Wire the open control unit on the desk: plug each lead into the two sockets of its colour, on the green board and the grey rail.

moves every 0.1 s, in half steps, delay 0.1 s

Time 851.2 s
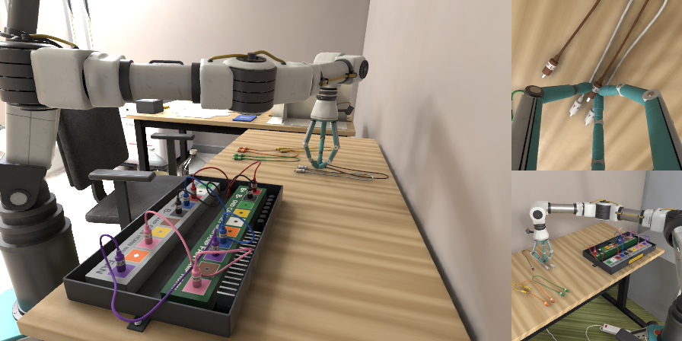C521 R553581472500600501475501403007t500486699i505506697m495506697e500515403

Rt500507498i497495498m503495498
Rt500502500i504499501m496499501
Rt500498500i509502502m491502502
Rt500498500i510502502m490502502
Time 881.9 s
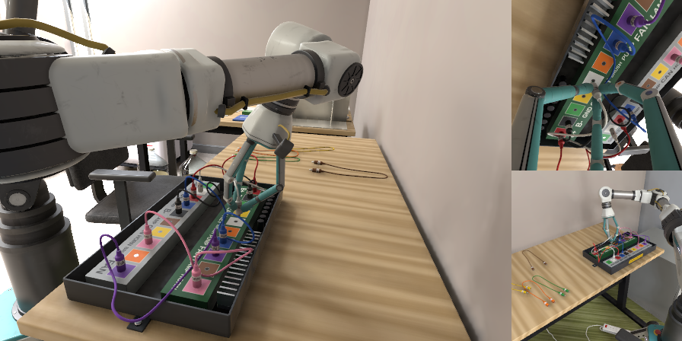C521 R495569380470594513408467522008t500488698i507505699m491505699e456511310

R492510506
R490504505
R492502506
R497508503
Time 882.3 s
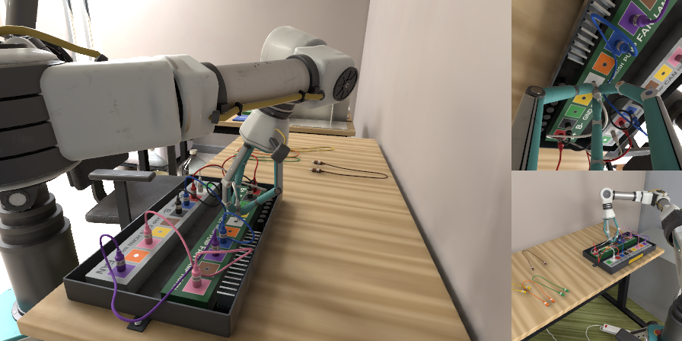C521 R494570381471595514408468522008t500488698i507505699m491505699e455512309

R499512504
R501514504
R500510506
R499508502500500500500
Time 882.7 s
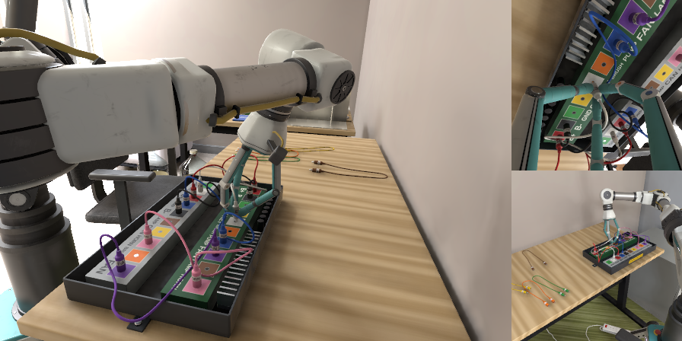C521 R494571381471595514408468522008t500488698i507505699m491506699e454513309

R499508497
R501508496
R507508498
R508508503
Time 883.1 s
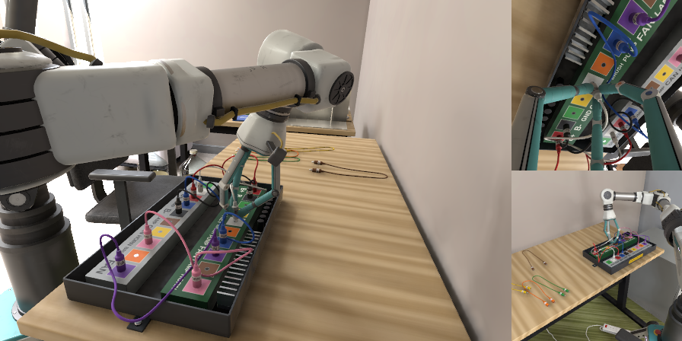C521 R494571381471595514408468522008t500488698i507505699m491506699e454513309

R506510506
R500510506
R496510505
R497510501
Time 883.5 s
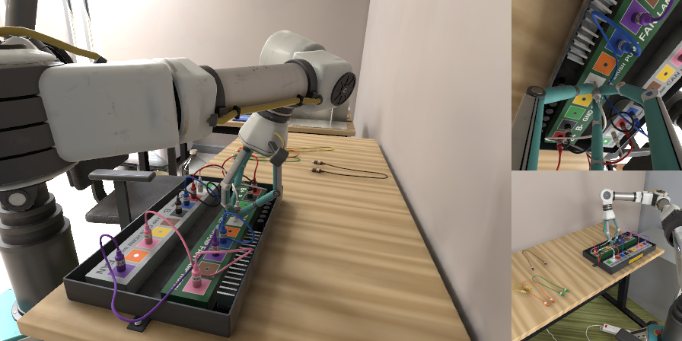C521 R494572381471595514408468522007t500489698i506506698m491506699e455513309

R501512498
hold
hold
hold
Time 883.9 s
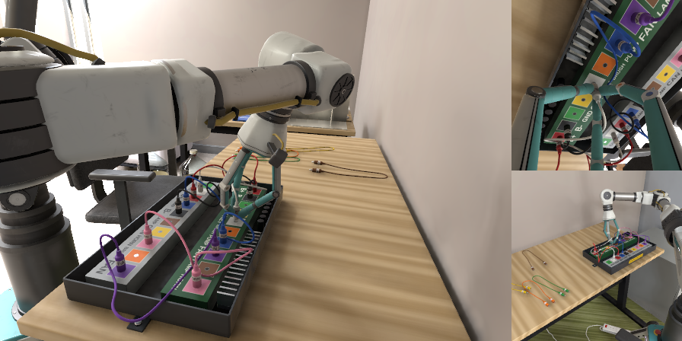C521 R494572381471595514408468522007t500489698i505506698m491506699e454513309

R504510501
hold
R503512503
R499512504
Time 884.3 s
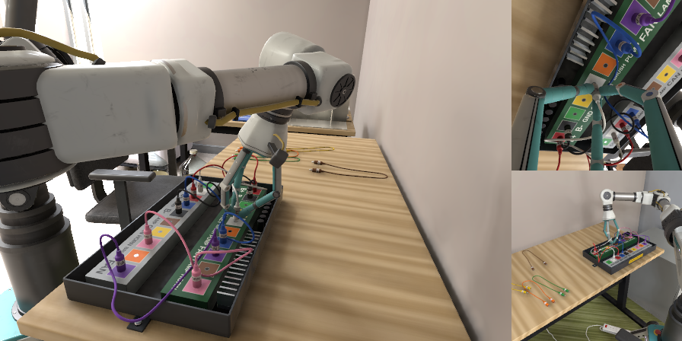C521 R494572381471595514408468522007t500489698i505506698m491506699e455513309

R497512501
R498514499
R501514498
R503514497
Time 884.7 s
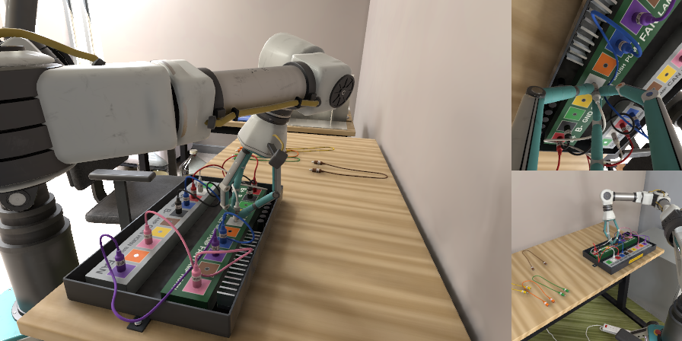C521 R494573381471595514408468522007t500489698i505507698m491506699e454513309

R503514499
R501514503
hold
hold
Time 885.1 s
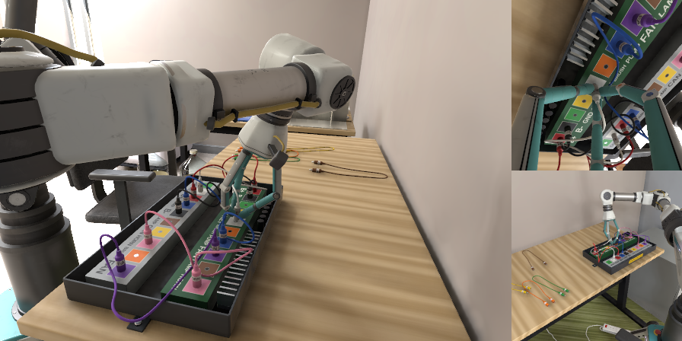C521 R494573381471595514408468522007t500489698i504507698m491506699e454513309

hold
R501508503t500515495
R501506503t500510497i489489495m515490493
R501504503t500501500i501496499m503497498
R501502503499500497500t500494501i510501501m495502500
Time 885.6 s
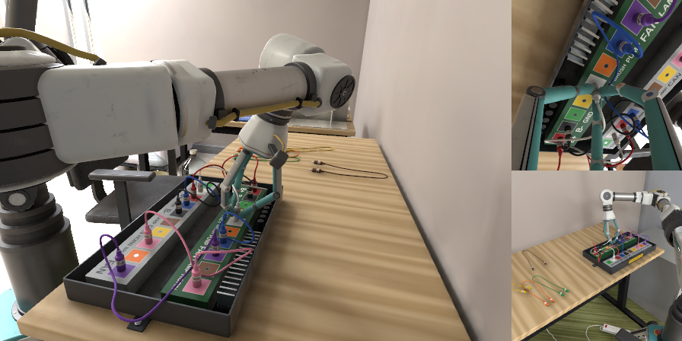C521 R494573381471595514408468522008t500489698i505507698m490506699e455513309

R499498504496500492500t500493501i511502501m494503500
R496490505491500482500t500494502i510503502m494503501
R491480507485498469500t500498501i504502501
R488474509482498462500i500500501m499501500
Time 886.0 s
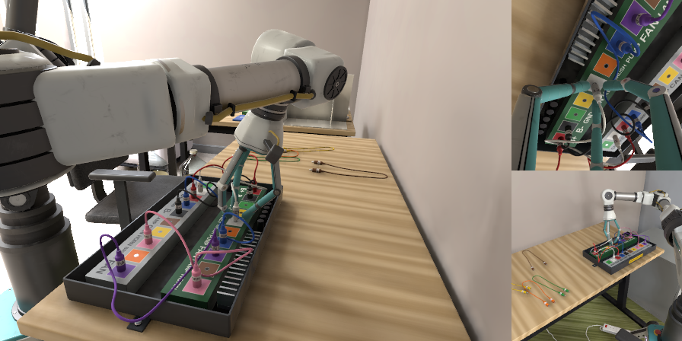C521 R494572381477597511406475523024t500481700i516509699m485509699e454513309

R489476507481498464500i499500500
R494482506485500471500
R498490506491500482500
hold
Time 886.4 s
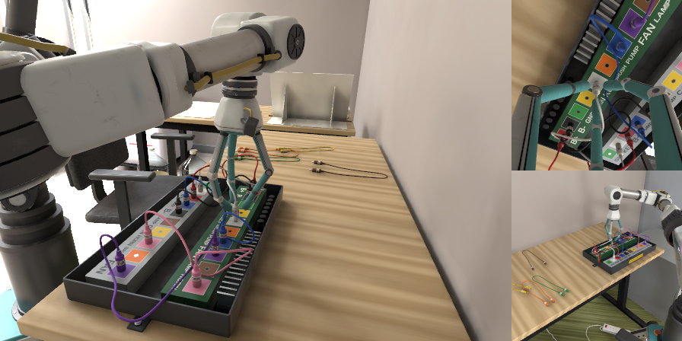C521 R494568381499600501403498524024t500481700i516509700m484509699e452514308

hold
hold
R501502504499500502500
Rt500504500i497499500m502499501
R501502504499500502500t500506500i495497500m504498501
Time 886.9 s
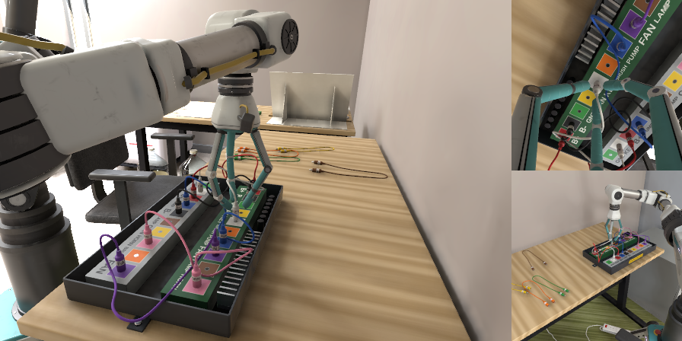C521 R494567381500600500403500524023t500482700i516509700m484509699e452514308

R501502504t500506500m504498500
Rt500506500i495497500m506497500
Rt500503499i497498499m504498499
Rt500507498i492495497m509495497
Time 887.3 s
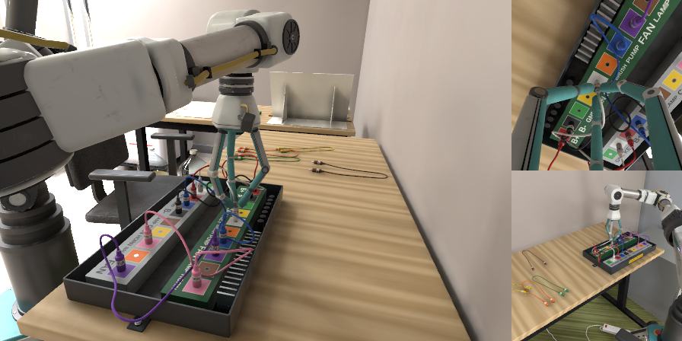C521 R494567381500600500403500524009t500490700i510506700m490506700e452513308

Rt500502499i499499499m502499499
Rt500505499i494497498m506497498
Rt500498501i500501501m500501501
Rt500497501
hold
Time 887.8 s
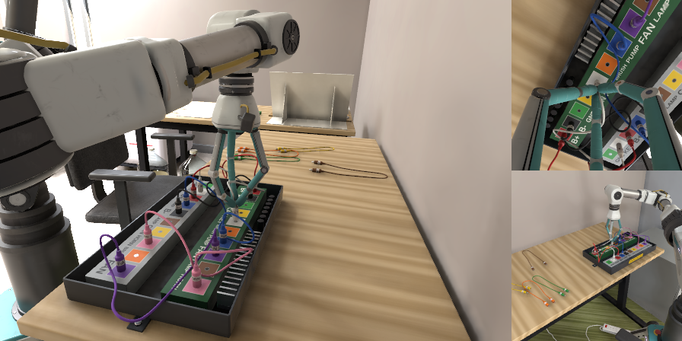C521 R494567381500600500403500524003t500494699i508504699m492504699e452513308

Ri499501500
R501504503
R501506503i498500500m501500500
R502508501
R503510499m502500499
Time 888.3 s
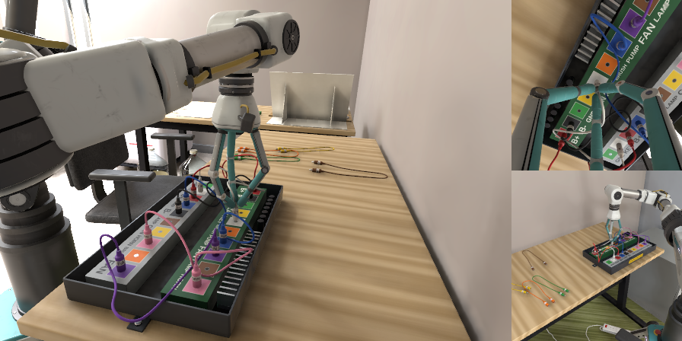C521 R494567381500600500403500524007t500491699i508505700m491505700e452513308

R503510499
R502510501
R502510501
R501512503
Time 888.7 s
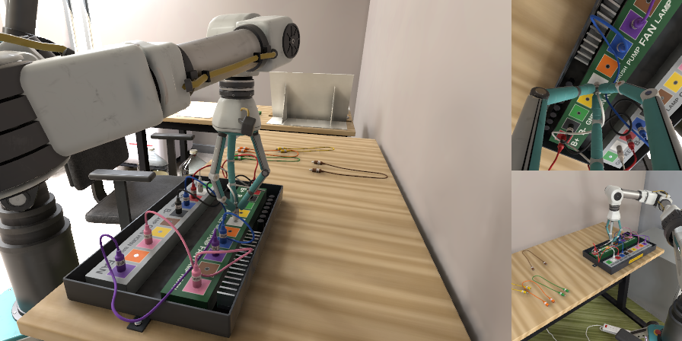C521 R494568381500600500403500524006t500491699i508505700m492505699e452514307

R501514503t500501500
R501516503i498499500m502500500
R501518503
R501520503m502499500
